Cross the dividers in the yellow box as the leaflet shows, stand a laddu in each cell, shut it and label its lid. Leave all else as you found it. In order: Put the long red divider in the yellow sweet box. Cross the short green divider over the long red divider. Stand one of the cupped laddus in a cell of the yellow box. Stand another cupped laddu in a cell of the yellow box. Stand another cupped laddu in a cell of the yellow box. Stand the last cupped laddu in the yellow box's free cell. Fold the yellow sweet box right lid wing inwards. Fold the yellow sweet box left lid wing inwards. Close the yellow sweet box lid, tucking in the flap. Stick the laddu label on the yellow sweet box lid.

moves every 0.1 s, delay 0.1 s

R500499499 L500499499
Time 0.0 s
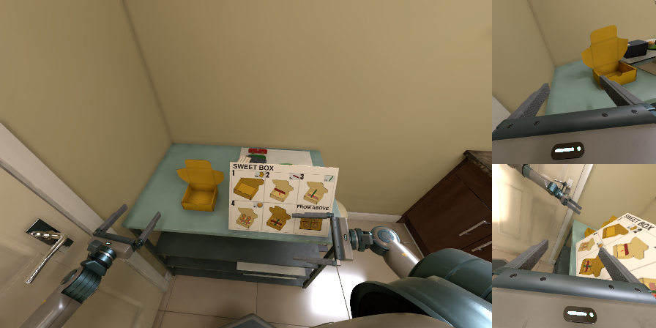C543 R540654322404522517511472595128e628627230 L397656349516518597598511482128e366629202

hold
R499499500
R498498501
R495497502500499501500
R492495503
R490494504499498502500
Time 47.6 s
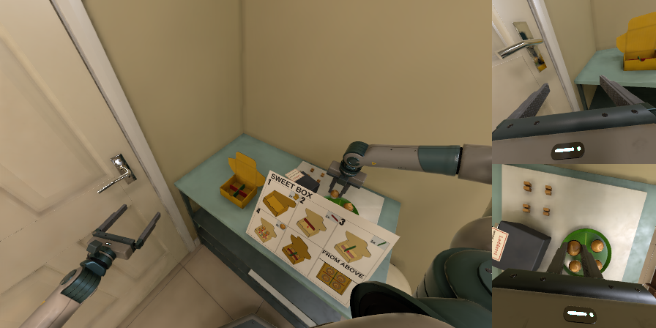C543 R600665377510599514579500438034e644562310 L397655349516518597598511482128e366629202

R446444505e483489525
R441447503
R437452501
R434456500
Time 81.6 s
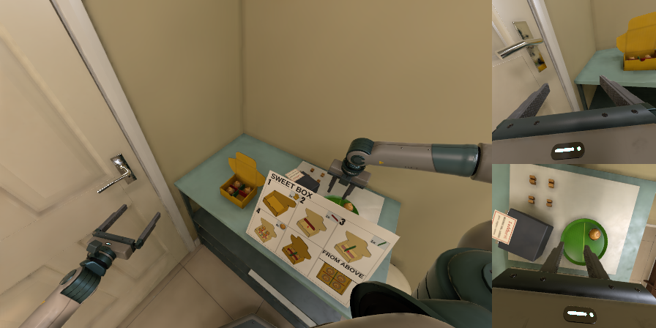C543 R600659369510599514579500439050e647559305 L397655349516518597598511482128e366629202

R552525495
R539518496
R524510497
hold
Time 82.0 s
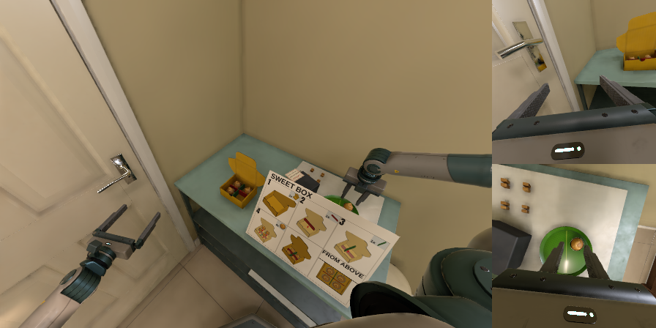C543 R615667367510599514579500439050e651559298 L397655349516518597598511482128e365629202

hold
hold
R500499499
hold
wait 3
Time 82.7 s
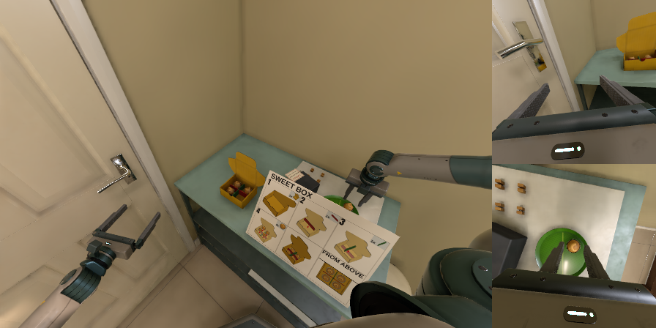C543 R617668367510598514579500439050e651559297 L397655349516518597598511482128e366629202

R498498499
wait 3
R499499499
hold
hold
R499506499
R499512499
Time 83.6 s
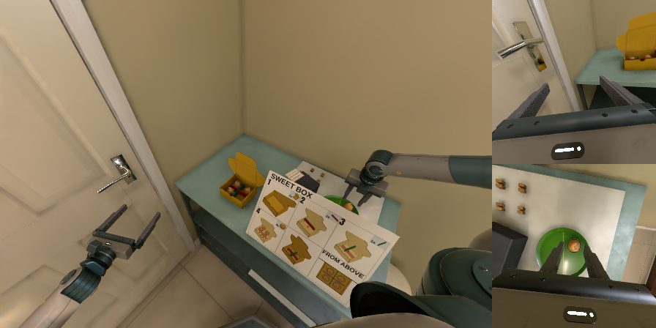C543 R617668367510598514579500439050e651559297 L397655349516518597598511482128e366629202

R499519498
R500522499
R500522498
R500519499e494504512
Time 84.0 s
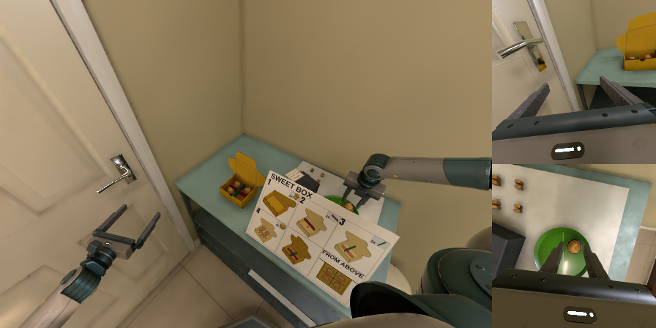C543 R617673367510598514579500439050e650560299 L397655349516518597598511482128e366629202

R499512499
R499506499
hold
hold
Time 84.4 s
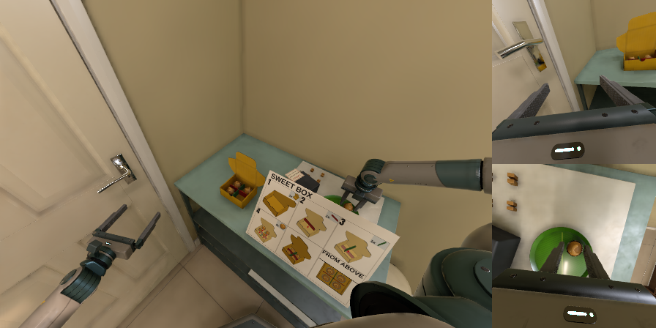C543 R617678367510598514579500439050e649561301 L397655349516518597598511482128e366629202

R500499499
R500499499500500500497
R500499499500500500496
R500499499500500500497
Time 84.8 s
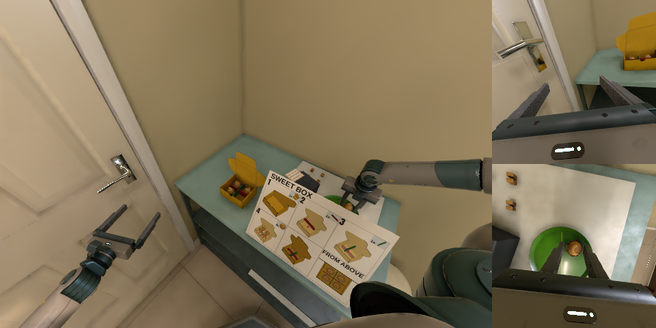C543 R617678367510598514579500439047e649561302 L397655349516518597598511482128e366629202

hold
R499498499500500500497
hold
R499499499500500500497
